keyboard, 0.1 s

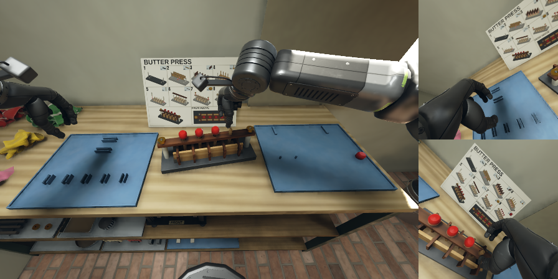R 50 312 397, 0 100 0, -17 0 98, 43, tips 15 18 124, 24 76 125, 6 76 125, -10 41 65, -21 39 60. L -376 258 302, 1 100 0, 16 0 -99, 36, tips 15 -21 124, 24 -72 126, 7 -72 125, -10 -40 66, -21 -39 59. Base. Head 6 37. Camera 496, -1 72 70, 100 1 0

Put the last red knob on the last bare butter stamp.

R> d23 r3 s1 L> x1
